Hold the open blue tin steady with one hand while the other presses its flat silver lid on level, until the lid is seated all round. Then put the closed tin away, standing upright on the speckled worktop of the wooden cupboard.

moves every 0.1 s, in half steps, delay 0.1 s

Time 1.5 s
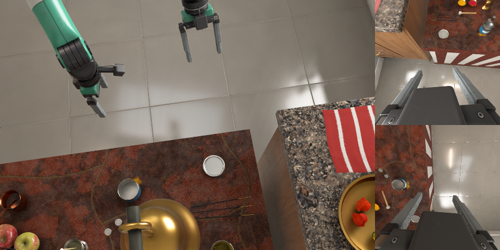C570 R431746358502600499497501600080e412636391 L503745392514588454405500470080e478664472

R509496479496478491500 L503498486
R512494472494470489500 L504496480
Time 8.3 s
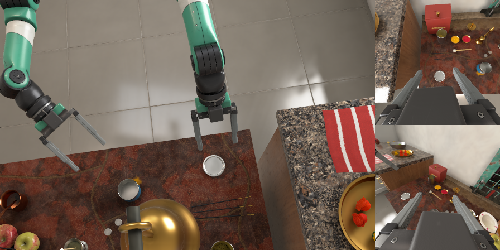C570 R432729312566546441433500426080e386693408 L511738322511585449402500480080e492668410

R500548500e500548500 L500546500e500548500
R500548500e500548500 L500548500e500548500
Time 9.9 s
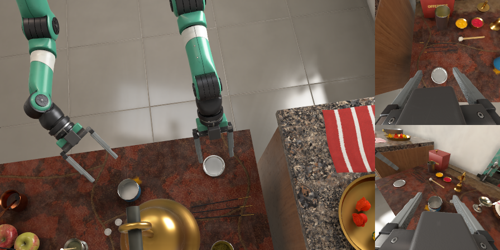C570 R432764312566546441433500426080e386728408 L511773322511585449402500480080e492703411

R500548500e500548500 L498548500e500548500
R500546500e500548500 L500546500e500548500
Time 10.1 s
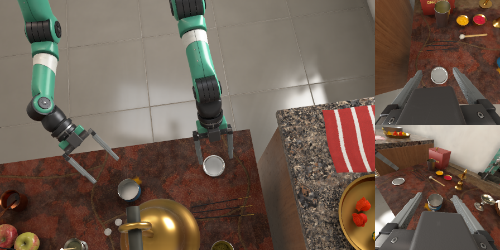C570 R432768312566546441433500426080e386733408 L511777322511585449402500480080e492707410

R500548500e500548500 L500548500e500548500
R500548500e500548500 L500548500e500548500
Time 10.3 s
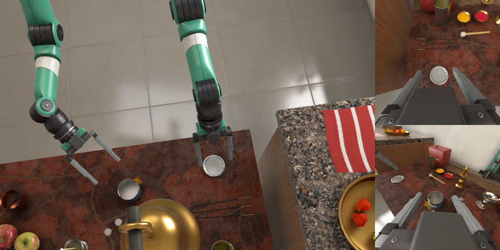C570 R432773312566546441433500426080e386739408 L511783322511585449402500480080e492714411

R500548500e500548500 L500548500e500548500
R498546500e500548500 L500546500e500548500
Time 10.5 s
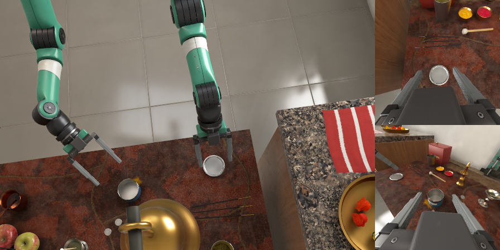C570 R432777312566546441433500426080e386741408 L511786322511585449402500480080e492716411

R498546500e500548500 L500544500e500550500
R500542500e500548500 L500542500e500552502
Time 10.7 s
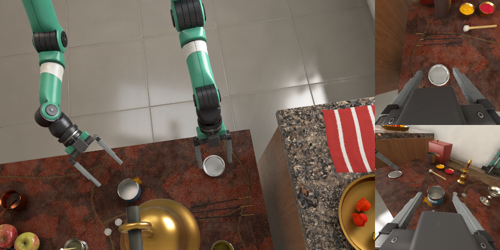C570 R432781312566546441433500426080e385746408 L511790322511585449402500480080e492720411

R500536500e500548500 L500536500e499554504
R500526500e500538500 L500528500e500542502
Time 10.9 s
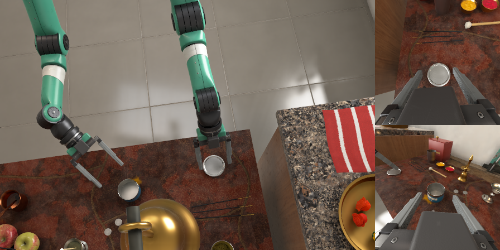C570 R432785312566546441433500426080e385750408 L511794322511585449402500480080e492725411

R500518500e500524500 L500520500e500526502
R500510500e500510500 Le500510500
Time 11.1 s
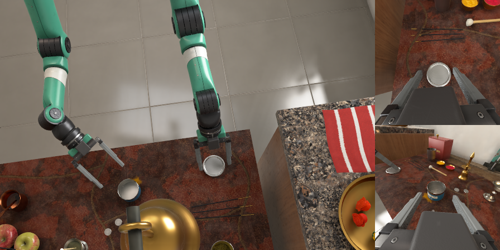C570 R432787312566546441433500426080e385754409 L511796322511585449402500480080e492729411

hold
hold
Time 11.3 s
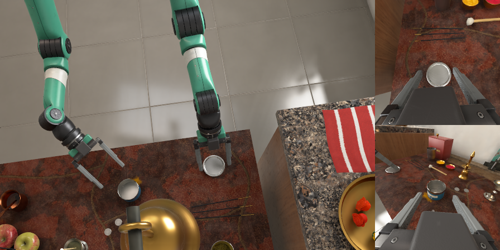C570 R432788312566546441433500426080e385755409 L511797322511585449402500480080e492731411

R500502500
hold
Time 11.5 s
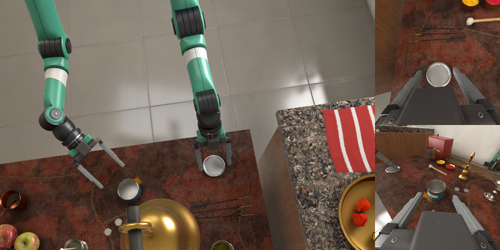C570 R432788312566546441433500426080e385755409 L511797322511585449402500480080e492731411

L500502500
hold
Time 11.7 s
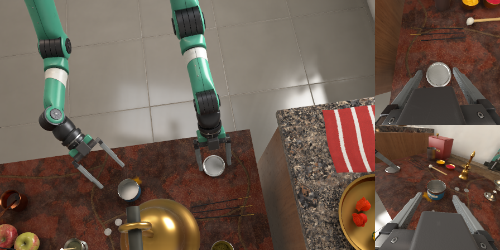C570 R432788312566546441433500426080e385755409 L511797322511585449402500480080e492731411

R505504497 L500502500
R512512492502500502500 L498504500
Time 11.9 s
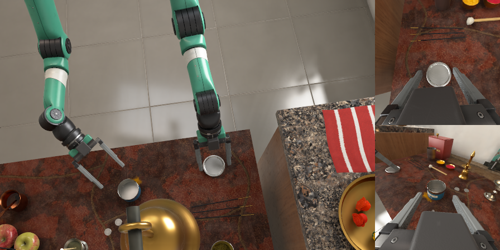C570 R432788312566546441433500426080e385755408 L511797322511585449402500480080e492731411

R522524484505500505500 L498506502
R536536473507500508500 L496510501
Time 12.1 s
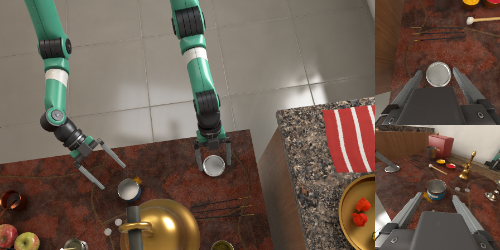C570 R434790310566547441433500425080e386754407 L511798322511585449402500480080e492730411

R544544464509500508500 L498512502500498500500
R549546461509500508500 L498514500
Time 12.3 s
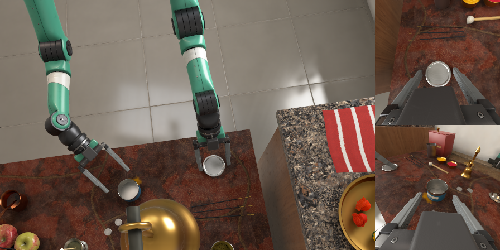C570 R438794307565550443433500425080e389751402 L511799322511585449402500480080e492731411

R542542466507500508500 L500512500
R533532472 L500512500
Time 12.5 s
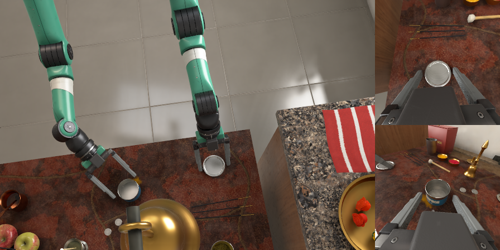C570 R442798304564553444434501425080e391747396 L511800322511585449402500479080e492730410

R520522482
R511512488502502502500 L500506500
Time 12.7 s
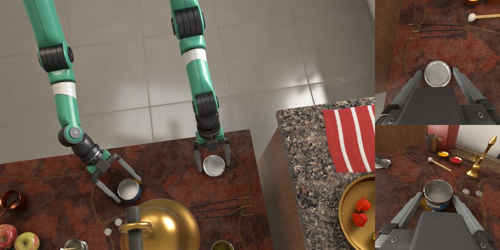C570 R444800302563554444434500425080e392745393 L511801322511585449402500479080e492729410

R506508493 L500504500
hold
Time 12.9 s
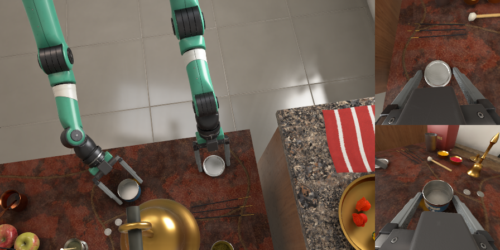C570 R445800301563554444433500426080e394742390 L511801322511585449402500479080e492729410

hold
hold
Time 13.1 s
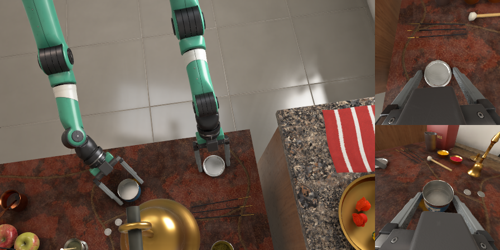C570 R445801301562555444433500426080e394741389 L511802322511585449402500479080e492729410

R500500500500500500460 L500500500500500500460
R500500500500500500460 L500500500500500500460
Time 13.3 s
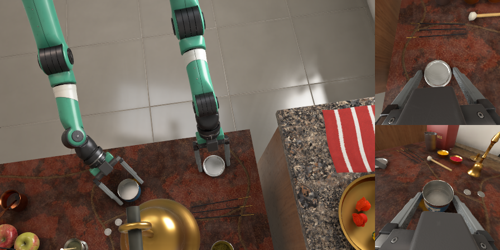C570 R445801301562555444433500426080e394741389 L511802322511585449402500479079e492729410

R500500500500500500460 L500500500500500500460
R500500500500500500460 L500500500500500500490
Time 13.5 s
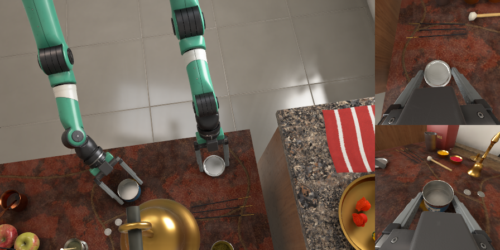C570 R445801301562555444433500426068e394741389 L511802322511585449402500479073e492729410

R500500500500500500490 L500500500500500500490
R500500500500500500490 L500500500500500500490
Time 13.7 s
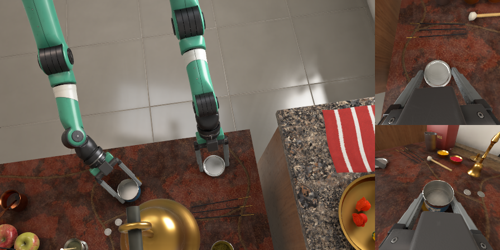C570 R445801301562555444433500426064e394741389 L511802322511585449402500479073e492729410

R500500500500500500490
hold
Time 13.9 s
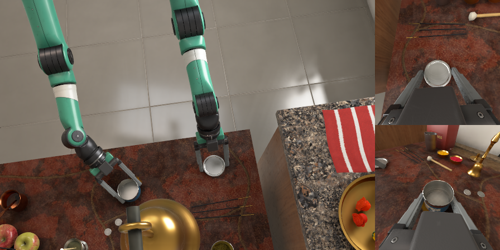C570 R445801301562555444433500426064e394741389 L511802322511585449402500479073e492729410

hold
hold
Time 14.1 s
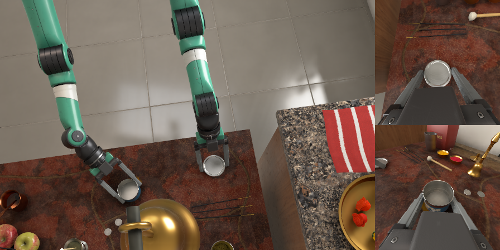C570 R445801301562555444433500426064e394741389 L511802322511585449402500479073e492729410

hold
hold
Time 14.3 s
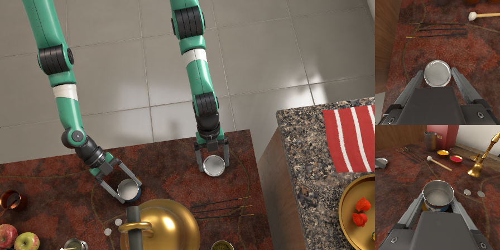C570 R445801301562555444433500426064e394741389 L511802322511585449402500479073e492729410

hold
R500494500 L500496500e500500502
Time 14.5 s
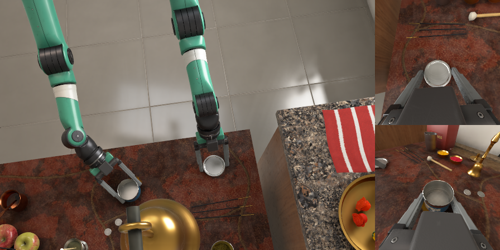C570 R445801301562555444433500426064e394741389 L511802322511585449402500479073e492729410

R500482500e500484502 L500482500e500486502
R500464500e500468502 L500464500e500470502
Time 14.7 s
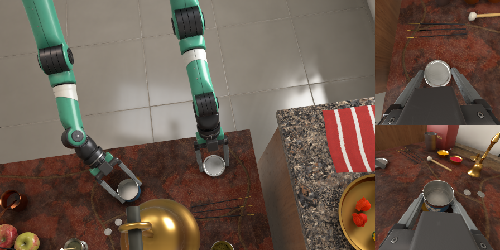C570 R445800301562555444433500426064e394740390 L511801322511585449402500479073e492728410

R500450500e499456504 L500450500e499458504
R500448500e499454504 L500450500e500454502
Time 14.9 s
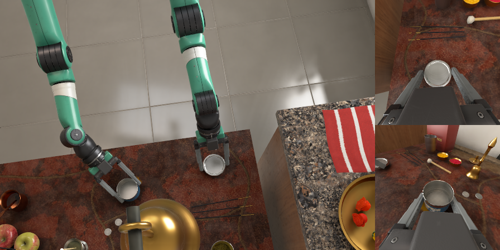C570 R445795301562555444433500426064e394736390 L511796322511585449402500479073e492724410

R500458502e500452498 L500458502e500452498
R500476502e501466496 L500474500e500466498
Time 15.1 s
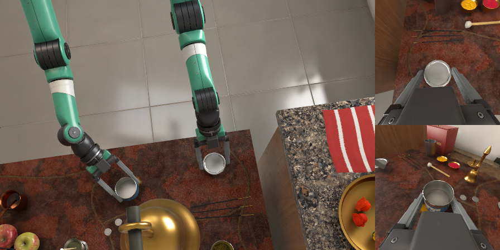C570 R445792301562555444433500426064e394734390 L511793322511585449402500479073e492722410

hold
hold
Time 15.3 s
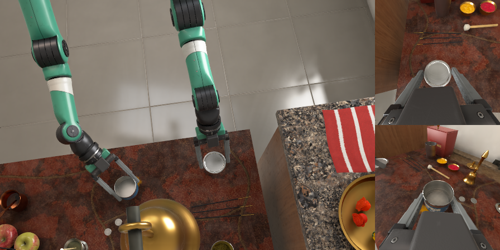C570 R445790301562555444433500426064e394730390 L511791322511585449402500479073e492718410

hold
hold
